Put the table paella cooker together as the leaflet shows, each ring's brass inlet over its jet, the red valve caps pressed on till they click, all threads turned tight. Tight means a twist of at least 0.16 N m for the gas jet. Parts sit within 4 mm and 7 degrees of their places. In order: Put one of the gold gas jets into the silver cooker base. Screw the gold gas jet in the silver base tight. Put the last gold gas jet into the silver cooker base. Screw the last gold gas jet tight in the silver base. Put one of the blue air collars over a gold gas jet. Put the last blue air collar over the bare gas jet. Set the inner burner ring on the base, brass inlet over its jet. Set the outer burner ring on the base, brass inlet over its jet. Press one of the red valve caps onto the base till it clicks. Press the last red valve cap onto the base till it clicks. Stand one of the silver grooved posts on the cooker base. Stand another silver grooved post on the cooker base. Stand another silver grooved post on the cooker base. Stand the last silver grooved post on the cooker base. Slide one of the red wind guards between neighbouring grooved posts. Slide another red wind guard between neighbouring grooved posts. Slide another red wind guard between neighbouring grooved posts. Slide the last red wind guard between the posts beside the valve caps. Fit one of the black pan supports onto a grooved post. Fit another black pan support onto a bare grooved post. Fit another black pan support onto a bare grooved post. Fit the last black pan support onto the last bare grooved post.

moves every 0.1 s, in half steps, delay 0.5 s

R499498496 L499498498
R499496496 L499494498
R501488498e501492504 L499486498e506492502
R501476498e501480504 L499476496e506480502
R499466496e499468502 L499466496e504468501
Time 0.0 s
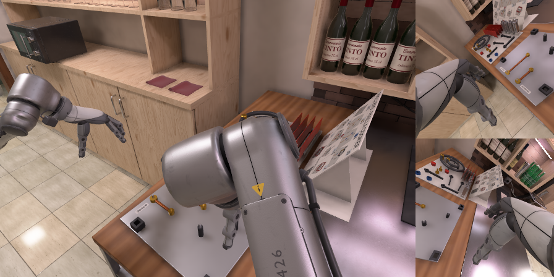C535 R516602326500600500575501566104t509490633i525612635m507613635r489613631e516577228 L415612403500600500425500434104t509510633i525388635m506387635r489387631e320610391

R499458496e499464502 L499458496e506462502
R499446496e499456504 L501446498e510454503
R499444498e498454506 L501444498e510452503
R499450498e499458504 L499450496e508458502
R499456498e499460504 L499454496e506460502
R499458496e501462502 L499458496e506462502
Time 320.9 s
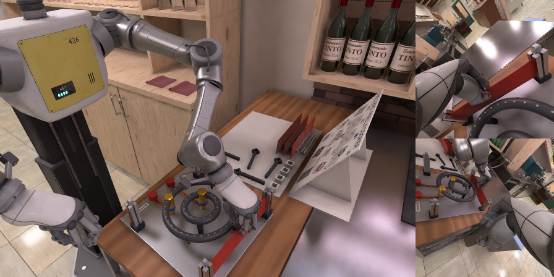C535 R429615327500600500600500505032t515527634i526576635m507575635r489543571e321538303 L516645353507600499422506563000t517460635i525443635m507443636r488453560e494567455

Li500493500m500493500r500502505
Lt500502500r500501506
Lr501501506
Lr501501505
Lr500502504
L497484503r500501503
L499462504
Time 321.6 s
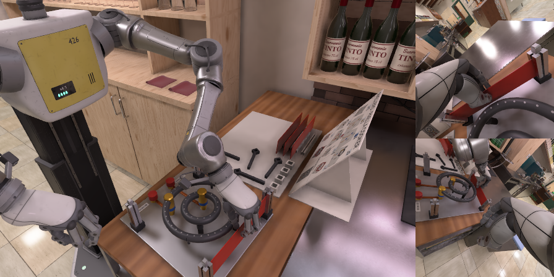C535 R429615327500600500600500505032t515527634i526576635m507575635r489543571e321538303 L516645353507600499422506563013t516465635i525436635m507436635r488455563e494567455

L508442517e514460516
L523432538499500502500e524448534
L541442568e531454559
L558462596501498502500e533464582
L568478611501498502500e530476598
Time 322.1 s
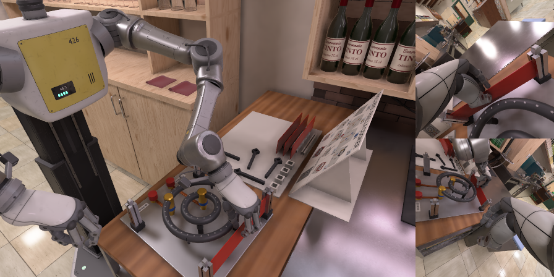C535 R429615327500600500600500505032t515527634i526576635m507575635r489543571e321538303 L516643353507600499422506563014t516465635i525435635m507435636r489456571e494567456

L572484614e525478596
L572490614501498502500e518484599
L570498613501498502500e512482591
L568510613501498504500
L570508611
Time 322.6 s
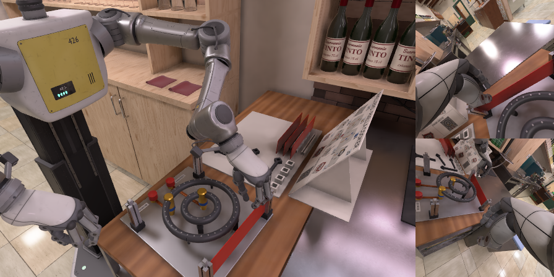C535 R429615327500600500600499505032t515527634i526576635m507575635r489543571e321538303 L525631368507600499422506562014t516465635i525435635m507435636r489456571e501556468

L570518613501498502500
L570516613e497494568
L570516613499498502500e495488563
L570512611499498502500
L568514611
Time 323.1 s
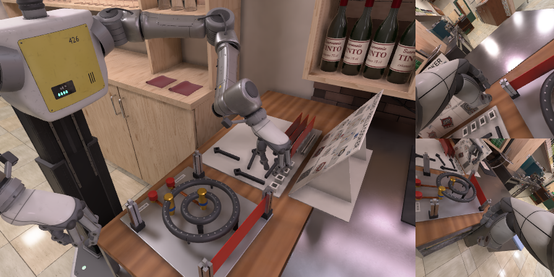C535 R429615326500600500600500505032t515527634i526576635m507575635r489543571e321538303 L543630396505600499421504561014t516465635i525435635m507435636r489456571e505551494

L568514611501498502500
L568516613
L568514611499498502500e495488526
Re507504498 L568514611e496486513
Re507504498 L569512609500498500500e500486500
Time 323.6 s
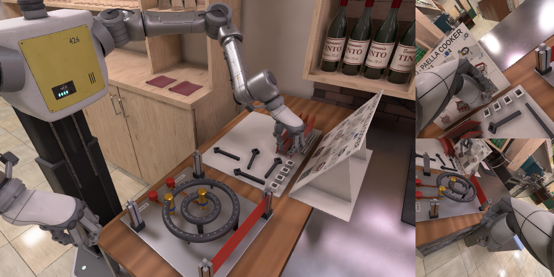C535 R429615327500600500600500505032t515527634i526576635m507575635r489543571e321538303 L561634424503600499420503560014t516465635i525435635m507435636r489456571e504550513

L566514606502496501500
L559510598
L550510581
L535512560
L521512537502500501500
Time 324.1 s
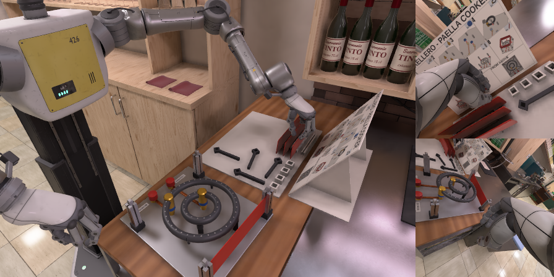C535 R429615327500600500600500505032t515527634i526576635m507575635r489543571e321538303 L578639452501600499420501560014t516465635i525435635m507435636r489456571e501547522

L509512521
L502510509
L498506501
hold
hold
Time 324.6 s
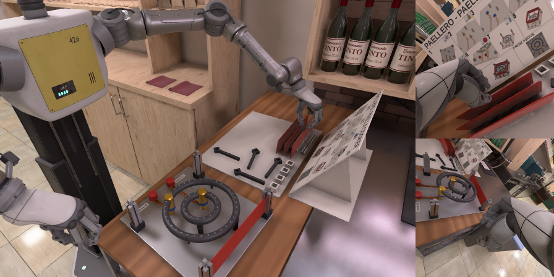C535 R429615327500600500600500505032t515527634i526576635m507575635r489543571e321538303 L592642473500600499419501558014t516465635i525435635m507435636r489456571e501549522

L498498501
hold
hold
hold
hold
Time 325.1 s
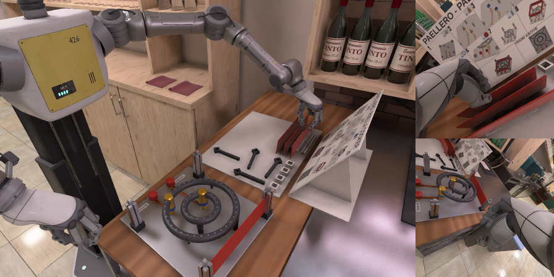C535 R429615327500600500600500505032t515527634i526576635m507575635r489543571e321538303 L593645475500600500419500558014t516465635i525435635m507435636r489456571e501552522

hold
L494498498
L492498498
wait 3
L496508499500498500500
L496518499
L496522499
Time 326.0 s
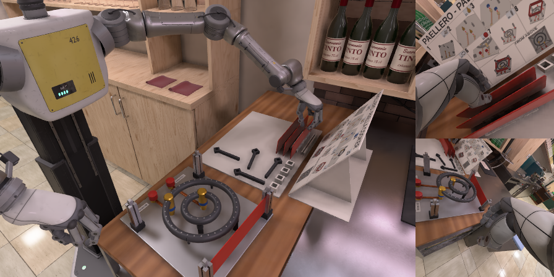C535 R429615327500600500600500505032t515527634i526576635m507575635r489543571e321538303 L592645474500600500419500558014t516465635i525435635m507435636r489456571e501552522

L498516499
L498512499
L496510501
L496508501
L496506501
hold
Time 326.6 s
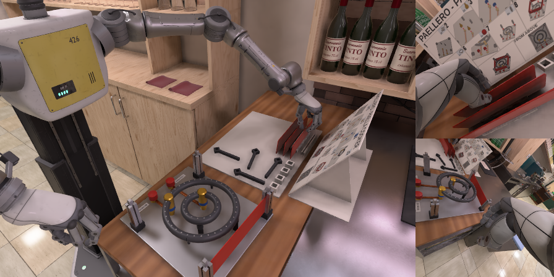C535 R429615327500600500600500505032t515527634i526576635m507575635r489543571e321538303 L592648474500600500418500557014t516465635i525435635m507435636r489456571e502554521

hold
hold
Lt501496500i500502501m500504500
Lt501494500i500504501m500506500
Li500505500
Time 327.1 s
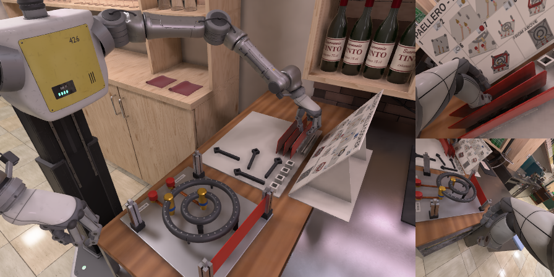C535 R429615327500600500600500505032t515527634i526576635m507575635r489543571e321538303 L592651474500600500418500558014t516465635i525435635m507435636r489456571e502557520

Lt501495500i500507500m500506500
Lt500499500i500506500m500505500
Lt500498499i500501499m500501499
Lt501493497i499502498m500502498r500500499
Lt501487496i499502498m500503497r500500497
Lt501487496i499505498m499505497
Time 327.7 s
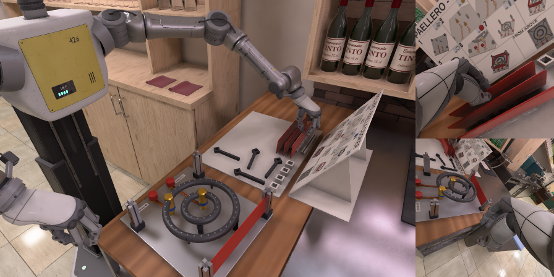C535 R429615327500600500600500505032t515527634i526576635m507575635r489543571e321538303 L592651474500600500418500558005t517460635i525438636m507440636r489456571e502557520

Lt501488496m499506497r500500497
Lt501489496r500500497
L498486499t501489496r500500497
L498464499t500489496r500500497e502478499
L496440501t500489496r500499497e502458507
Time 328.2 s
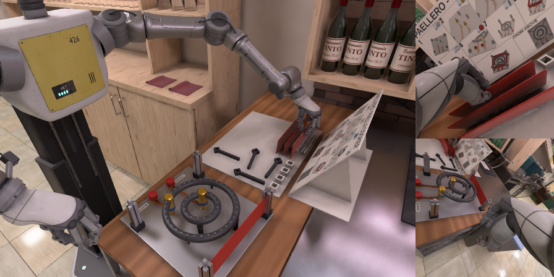C535 R429615327500600500600500505032t515527634i526576635m507575635r489543571e321538303 L592651474500600500418500558000t517458634i525442635m507442635r489456570e502557520

L494426500t500489496r500499497e498450514
L482416489499504502500t500489496r500499497e495448517
L467404470500512500500t500489496r500499498e490434522
L444412449500520500500t500489496e490438522
L423428428498528499500t500489496r500498499e488446520
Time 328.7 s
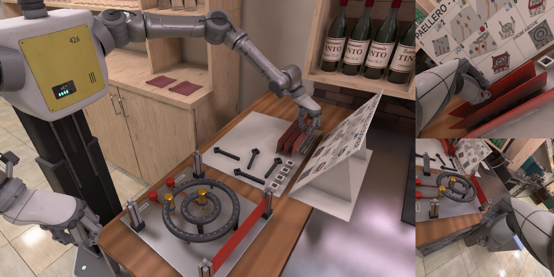C535 R429615327500600500600500505032t515527634i526576635m507575635r489543571e321538303 L593649474500600500418500558000t517457634i526442635m507442635r489456565e502555520

L406450413498532501500t500489496e491460510
L400468405498536501500t500489496e496472499
L399478403498536499500t500489496e501482490
L399482403498538499500t500489496e505488481
L396484404499538502500t500489496e507492475
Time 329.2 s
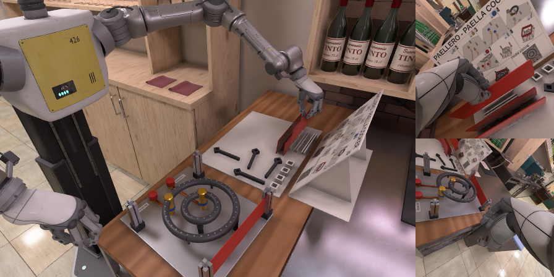C535 R429615327500600500600500505032t515527634i526576635m507575635r489543571e321538303 L587628469501600500423500563000t517457634i526442635m507442635r489455561e500539526

L397482402498538501500t500489496e509492469
L397484402498536501500t500489496e511494462
L397484402498536501500t499489496e511492455
L397484402498538501500t499489496e513496448
L398484405498538501500t499489496e513496441
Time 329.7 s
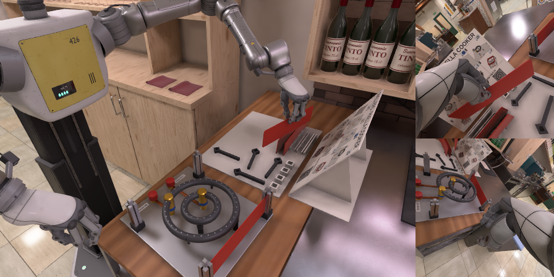C535 R429615327500600500600500505032t515527634i526576635m507575635r489543571e321538303 L564620445502600499445502583000t517457634i526442635m506442635r489453560e498530527

L399482403498536499500t499489496e513496433
L398482405498536499500t499489496e511498430
L398484405498536501500t499489496e511504426
L400484405498536501500t499489496e508506419
L400486407498536501500t499489496e506510414
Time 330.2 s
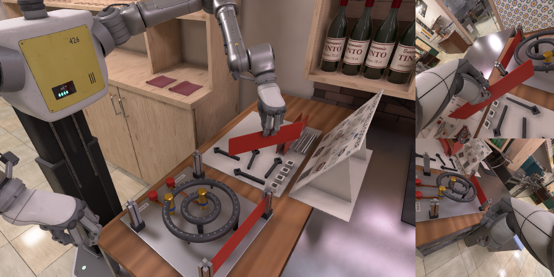C535 R429615327500600500600500505032t515527634i526576635m507575635r489543571e321538303 L539616420501600498474503597000t517457634i526442635m507442635r489453560e500528519

L400490407498536501500t499489496e502516411
L400492407498536501500t499489496e500524406
L402494406498536501500t499489496e495528401
L402498408498536501500t499489496e491536402
L402502408498536501500t499489496e484542396
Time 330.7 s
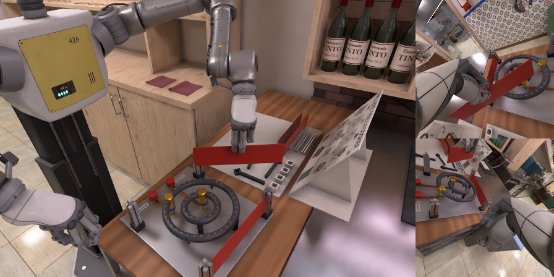C535 R429615327500600500600500505032t515527634i526576635m507575635r489543571e321538303 L514612395500600496506504600000t517457634i526442635m507442635r489453560e503527501

L403502410498536501500t499489496e478546396
L405500411496534501500t498489496e471550396
L419510425496528499500t498489496e469548410
L442526448498520499500t498489496e473550428
L468532472498512499500t498489496e481540457
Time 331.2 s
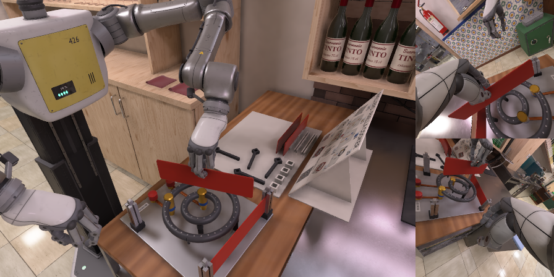C535 R429615327500600500600500505032t515527634i526576635m507575635r489543571e321538303 L489611370498600496537505593000t517457634i526442635m506442635r489453560e502532477

L486528492t498489496e490528476
L498518501t498489496e497518489
L498510506t498489496e499514496
L499504504t498489496e497510497
Lt498489496e499508496
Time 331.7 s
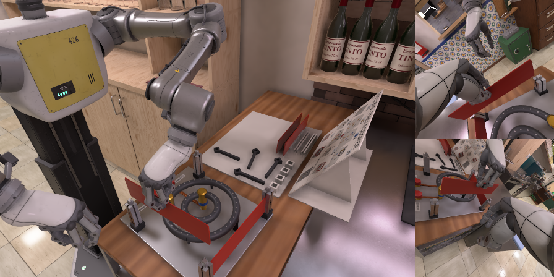C535 R429615326500600500600500505032t515527634i526576635m507575635r489543571e321538303 L468615349496600495561506579000t517457634i526442635m506442635r489453560e495542454

Lt498489496
Lt498489496
Lt498489496
Lt498489496
Lt498489496
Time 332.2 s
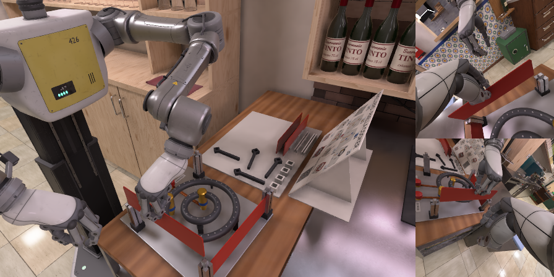C535 R429615327500600500600500505032t515527634i526576635m507575635r489543571e321538303 L466620348496600495563507578000t517457634i526442635m506442635r489453560e494546452

Lt497489496
Lt497489496
Lt497489496
Lt497489496
Lt497489496
Lt497489496
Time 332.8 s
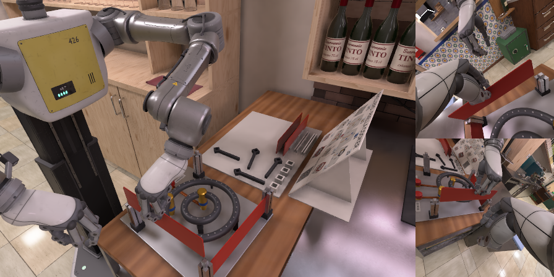C535 R429615327500600500600500505032t515527634i526576635m507575635r489543571e321538303 L466620347496600495562507578000t517457634i526442635m506442635r489453560e494546452

L500498506t497489496
Lt497489496
Lt497489496
Lt497489496
Lt497489496
L499496504500502500500t497489496
L498498506499504502500t497489496
L496502507501506502500t497489496
L496504507502506501500t496489496
L496506507500506500500t496489496
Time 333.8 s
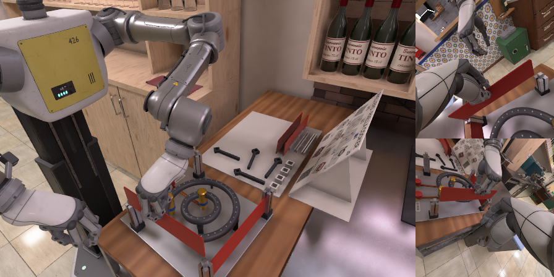C535 R429615327500600500600500505032t515527634i526576635m507575635r489543571e321538303 L466620348496600495562507578000t517457634i526442635m506442635r489453560e495547452

L498506506500504500500t496489496
L499506504t496489496
Lt496489496
L499500504t496489496
Lt496489496
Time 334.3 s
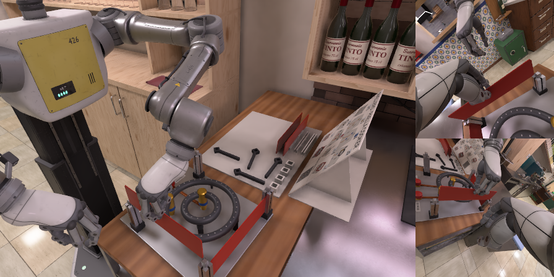C535 R429615327500600500600500505032t515527634i526576635m507575635r489543571e321538303 L466621348495600496565507576000t517457634i526442635m506442635r489453560e494548452

Lt496489496
Lt496489496
Lt496489496
Lt496489496
Lt496489496
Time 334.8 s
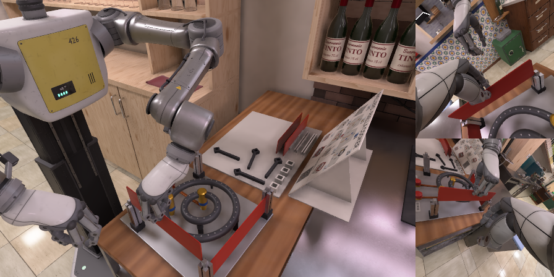C535 R429615327500600500600500505032t515527634i526576635m507575635r489543571e321538303 L466623348495600496567507574000t517457634i526442635m506442635r489453560e494550452

L497498503t496489496
Lt496489496
L497500503t496489496i499504499
L499504504t495489496
L499506504t495489496i499505498
L499508504t495489496
L497510503t495489496
Lt495489496
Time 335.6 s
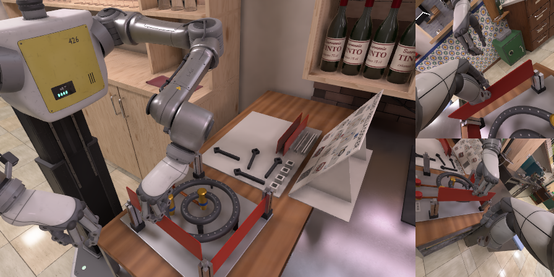C535 R429615327500600500600500505032t515527634i526576635m507575635r489543571e321538303 L466623349495600496567507574000t517457634i526442635m506442635r489453560e494550452

L499496504t495489496
Lt495489496
Lt495489496m500505498
Lt495489496
Lt495489496
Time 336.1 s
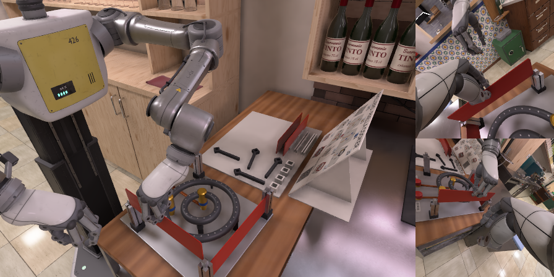C535 R429615327500600500600500505032t515527634i526576635m507575635r489543571e321538303 L466624348495600496566507574000t517457634i526442635m506443635r489453560e494551452

Lt495489496
L499494504t495489496
L499492504t495489496
L497490503t495489496
L497490503498502499500t495489496
